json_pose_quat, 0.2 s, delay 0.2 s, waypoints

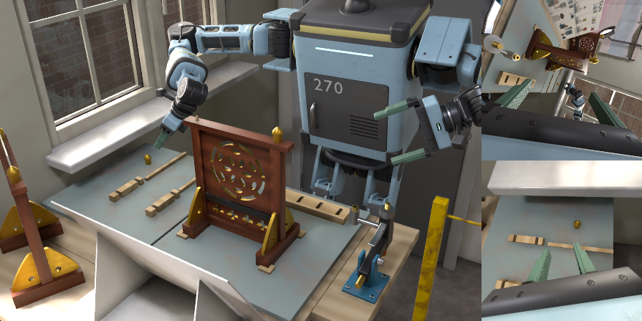R 400 -470 138, 18 -54 -82, -95 -32 0, 44. L 392 234 314, 38 -83 -40, 16 -37 92, 110. Base. Camera 1386 527 824, -71 -50 -49, -56 83 -5
{"right": {"position": [0.400, -0.470, 0.138], "rotation": [0.175, 0.774, -0.558, 0.244], "gripper": 0.044}, "left": {"position": [0.392, 0.234, 0.314], "rotation": [0.535, 0.818, 0.174, 0.119], "gripper": 0.110}, "base": [0.000, 0.000, 0.000]}

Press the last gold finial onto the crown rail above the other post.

{"right": {"position": [0.380, -0.543, 0.082], "rotation": [0.198, 0.712, -0.634, 0.228]}, "left": {"position": [0.392, 0.234, 0.313], "rotation": [0.537, 0.818, 0.171, 0.120]}}
